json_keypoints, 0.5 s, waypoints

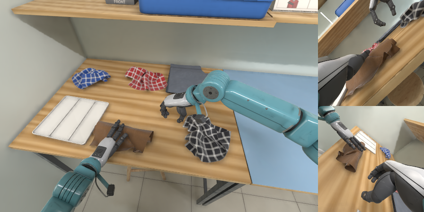R 500 10 872, 0 0 -100, 36 93 0, 40, tips 15 19 124, 21 74 125, 4 74 126. L 386 224 770, 43 -1 -90, -90 4 -43, 28, tips 56 -104 74, 26 -141 100, 4 -153 102. Base. Head 9 49. Camera 159 12 1323, 65 10 -75, 15 -99 0
{"right": {"points": [499.8, 9.9, 992.2, 489.2, -17.7, 872.1, 510.8, 38.2, 872.3], "thumb": [14.9, 19.3, 124.0], "index": [21.2, 74.3, 125.3], "middle": [4.1, 74.2, 125.5]}, "left": {"points": [334.4, 225.3, 877.9, 364.5, 224.6, 759.3, 407.9, 222.5, 780.0], "thumb": [55.6, -104.0, 74.4], "index": [26.2, -140.8, 100.4], "middle": [4.0, -153.4, 102.1]}, "base": [0.0, 0.0, 0.000], "head": [0.151, 0.851]}

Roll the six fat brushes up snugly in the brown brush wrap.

{"right": {"points": [500.0, 9.7, 992.4, 489.3, -18.0, 872.3, 510.9, 38.0, 872.5], "thumb": [15.0, 19.2, 124.0], "middle": [4.1, 74.3, 125.5]}, "left": {"points": [348.0, 225.4, 875.6, 377.9, 224.6, 756.9, 421.4, 222.0, 777.7], "thumb": [55.5, -104.3, 74.2], "index": [26.5, -143.4, 96.7], "middle": [4.1, -152.9, 102.3]}, "base": [0.1, 0.2, 0.000], "head": [0.155, 0.851]}
